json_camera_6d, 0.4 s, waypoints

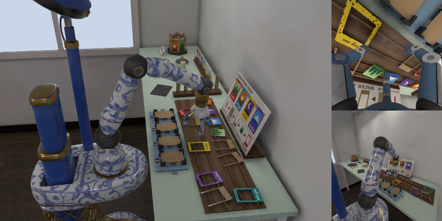R 157 83 1444, -4 76 65, -19 -64 74, 88, tips 0 -52 146, 45 26 147, -45 26 146. Base. Camera 895, 0 -85 -52
{"arm": {"position": [0.157, 0.083, 1.444], "rotation": [-0.981, 0.089, -0.170, -0.187, -0.641, 0.744], "gripper": 0.088, "thumb": [0.000, -0.052, 0.146], "index": [0.045, 0.026, 0.147], "middle": [-0.045, 0.026, 0.146]}, "base": [0.000, 0.000, 0.000]}

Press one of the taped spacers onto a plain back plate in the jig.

{"arm": {"position": [0.268, 0.122, 1.393], "rotation": [-0.770, 0.086, -0.632, -0.564, -0.556, 0.611], "gripper": 0.088, "thumb": [0.000, -0.052, 0.146], "index": [0.045, 0.026, 0.147], "middle": [-0.045, 0.026, 0.147]}, "base": [0.000, 0.000, 0.000]}
